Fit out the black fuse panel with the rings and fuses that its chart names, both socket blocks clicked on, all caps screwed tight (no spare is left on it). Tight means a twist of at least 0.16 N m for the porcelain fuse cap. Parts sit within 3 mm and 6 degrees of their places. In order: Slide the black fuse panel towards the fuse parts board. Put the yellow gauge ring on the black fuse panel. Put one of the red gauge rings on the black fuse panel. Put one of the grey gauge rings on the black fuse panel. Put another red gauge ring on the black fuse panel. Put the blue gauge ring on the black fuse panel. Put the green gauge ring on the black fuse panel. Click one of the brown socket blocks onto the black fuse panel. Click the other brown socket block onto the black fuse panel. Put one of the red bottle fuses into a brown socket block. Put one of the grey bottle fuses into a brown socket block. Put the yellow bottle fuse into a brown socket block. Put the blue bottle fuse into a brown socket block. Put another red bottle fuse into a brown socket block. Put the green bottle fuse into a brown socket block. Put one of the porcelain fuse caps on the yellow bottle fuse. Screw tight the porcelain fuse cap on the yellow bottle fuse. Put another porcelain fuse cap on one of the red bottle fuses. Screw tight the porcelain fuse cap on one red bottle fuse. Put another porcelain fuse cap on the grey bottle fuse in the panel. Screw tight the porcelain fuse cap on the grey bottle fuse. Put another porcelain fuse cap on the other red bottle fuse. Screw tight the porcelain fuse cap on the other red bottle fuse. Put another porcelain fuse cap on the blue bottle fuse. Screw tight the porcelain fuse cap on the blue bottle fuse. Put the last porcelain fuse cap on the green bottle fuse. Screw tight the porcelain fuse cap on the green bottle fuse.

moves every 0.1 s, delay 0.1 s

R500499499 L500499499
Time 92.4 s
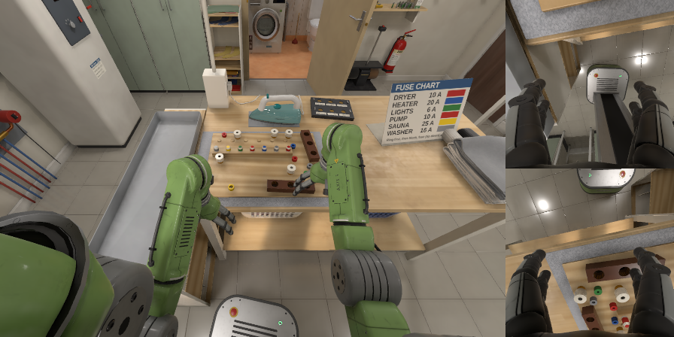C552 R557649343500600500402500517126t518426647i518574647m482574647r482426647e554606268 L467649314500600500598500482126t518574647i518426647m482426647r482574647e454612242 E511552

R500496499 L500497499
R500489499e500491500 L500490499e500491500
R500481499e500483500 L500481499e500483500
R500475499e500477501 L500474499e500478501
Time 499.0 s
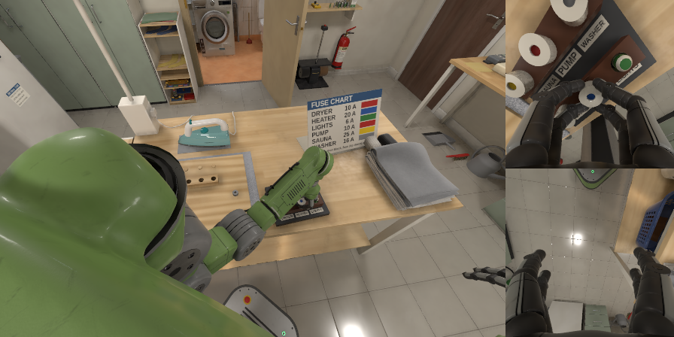C553 R650641257500600500469499595126t518426647i518574647m482574647r482426647e584604227 L549677344500600500583500444010t522511645i518485646m482492644r482513645e493623292 E537553

Li500503500m500500499r500498500
L501497501t500501500i500501500m500499500r500501500
Lt499502500i500499500m500499500
Lt499503501m500498500r500502500
Lt499504501i500498500m500497500r500502500
Lt498509501i500495499m500490500r500506500
Lt497518501i500488499m500480501r500515500
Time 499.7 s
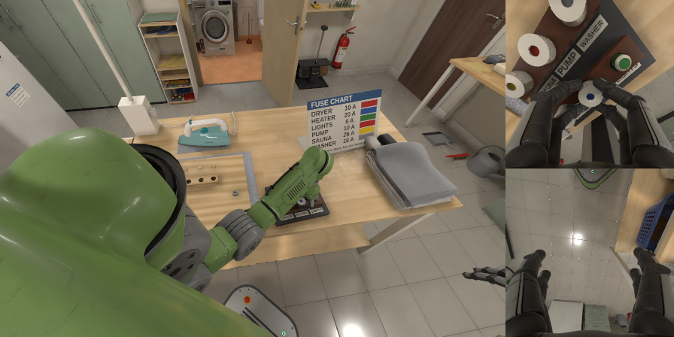C553 R650641257500600501469499595126t518426647i518574647m482574647r482426647e584604227 L549677344500600500582500443016t523513645i518481647m482491644r482515645e493623292 E537553

L500496502t496523501i500482500m500471501r500518501
L499487500t497518501i500483501m500468500r500518501
L495477499500497500500i500490501m500485501r500511501
L482474500500482500500t500503500m500498500
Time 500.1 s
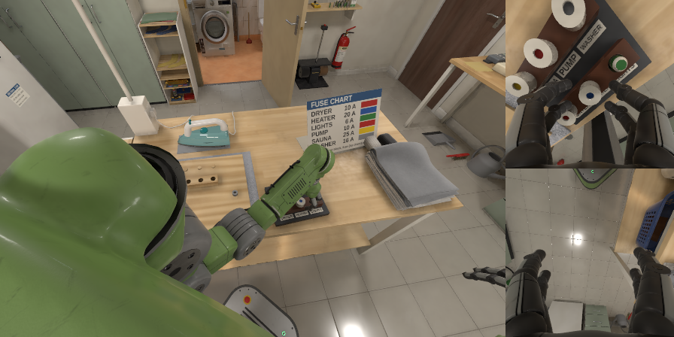C553 R650641257500600500469500595126t518426647i518574647m482574647r482426647e583604227 L549673345500600500582500443057t519537646i518464647m482459646r482535646e493622292 E537553

L467480501500465500500m500505501
L457489502500456500500
L453496504499455501500
L453500505499455501500
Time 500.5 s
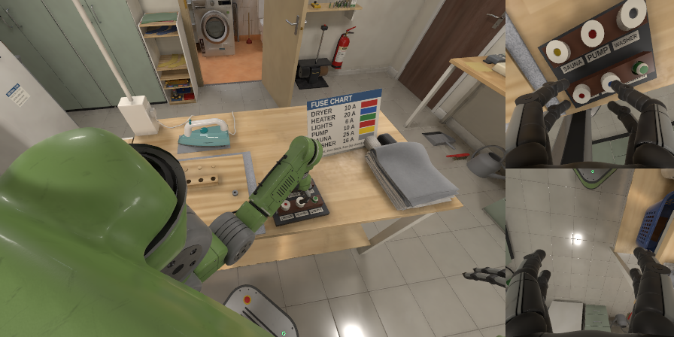C553 R650641257500600501469499595126t518426647i518574647m482574647r482426647e583604227 L536666345501600501599500486061t519538646i518462647m482462647r482538647e487622289 E537553

L454501507499454501500
L455501507499454501500
L456501507500454501500
L457501507500454501500
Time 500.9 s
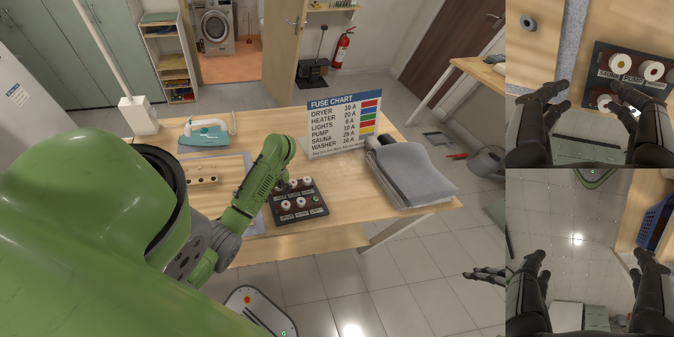C553 R650641257500600500469499595126t518426647i518574647m482574647r482426647e584604227 L518666348501600500588500548061t519538646i518462647m482462647r482538647e479625285 E537553

L458500507499454501500e490502495
L458500508499455501500
L459500507500455501500
L460501506500455501500
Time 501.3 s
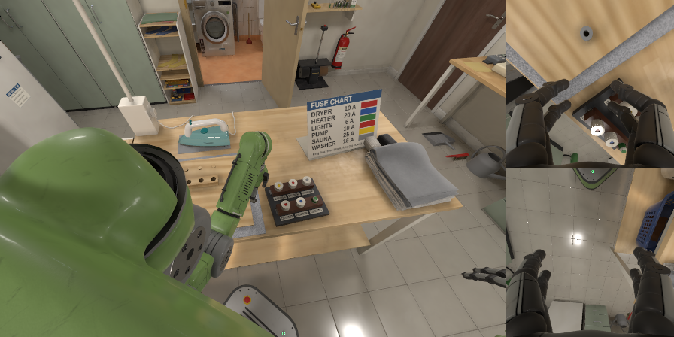C553 R650642257500600501469499595126t518426647i518574647m482574647r482426647e584605227 L501667351500600500541500591061t519538646i518462647m482462647r482538647e475627283 E537553

L460500506500455501500
L461500506500456501500
L461500505500456501500
L461500504500455500500
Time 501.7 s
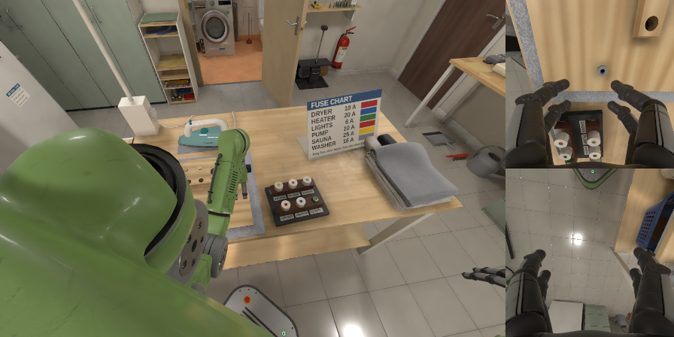C553 R650642257500600500469499595126t518426647i518574647m482574647r482426647e584605227 L485667353500600500479500598061t519538646i518462647m482462647r482538647e472629282 E537553

L461500503500455500500
L461500502499456501500
L461500500499456501500
L462499499500456500500
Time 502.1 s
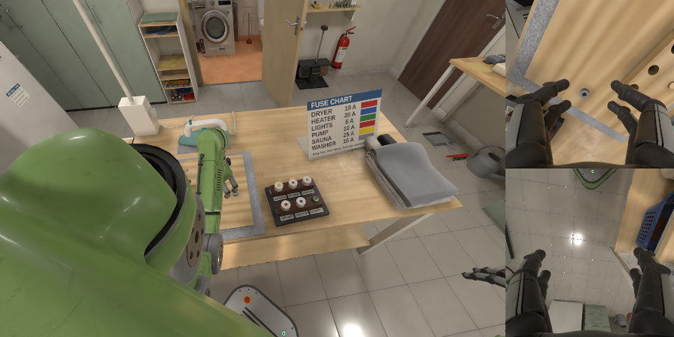C553 R650641257500600501469499595126t518426647i518574647m482574647r482426647e584605227 L469667354500600499424501565061t519538646i518462647m482462647r482538647e470631282 E537553

L462499498500456500500
L461499497500455501500
L461500496500456501500
L462500495500456501500
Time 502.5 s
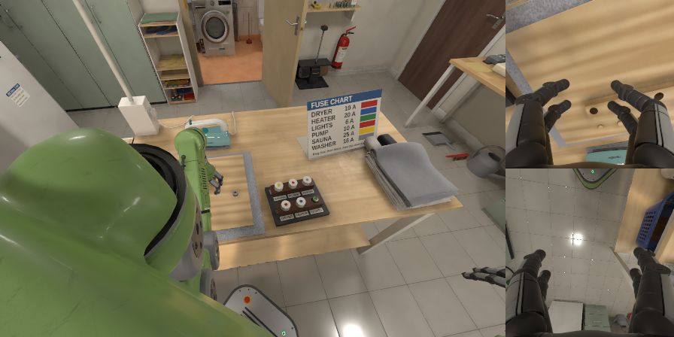C553 R650641257500600501469499595126t518426647i518574647m482574647r482426647e584605227 L454667354501600500400501508061t519538646i518462647m482462647r482538647e467632283 E537553

L462500494499455501500
L462499493499455500500
L461499493500456500500
L461500493500456501500
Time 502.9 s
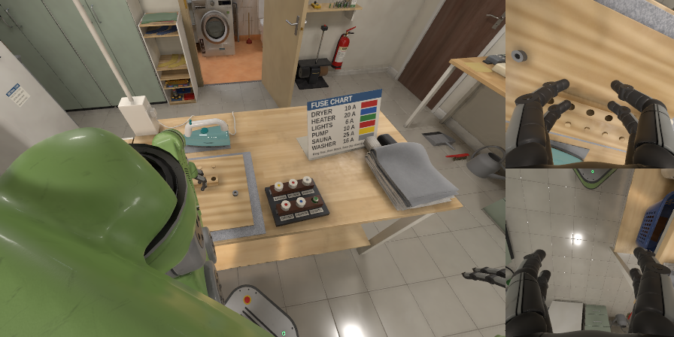C553 R650641257500600500469499595126t518426647i518574647m482574647r482426647e584605227 L438667351501600500416501446061t519538646i518462647m482462647r482538647e464632284 E537553

L460500494500456501500
L460499494500455501500
L460499495500455501500
L459500496500455501500
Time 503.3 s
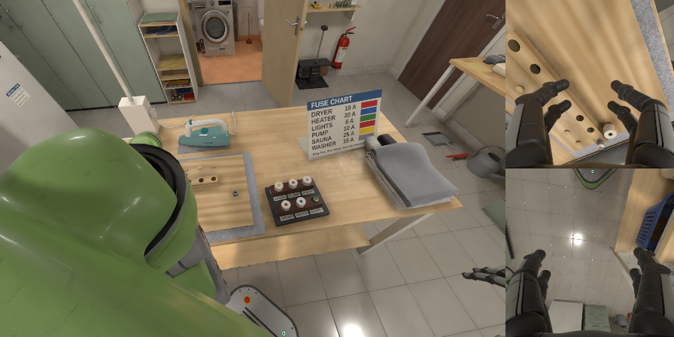C553 R650641257500600501469499595126t518426647i518574647m482574647r482426647e584605227 L422667349501600500464500407061t519538646i518462647m482462647r482538647e460632287 E537553

L458499497500456500500
L458499498500456500500
L457499499500456501500
L456499499500455501500
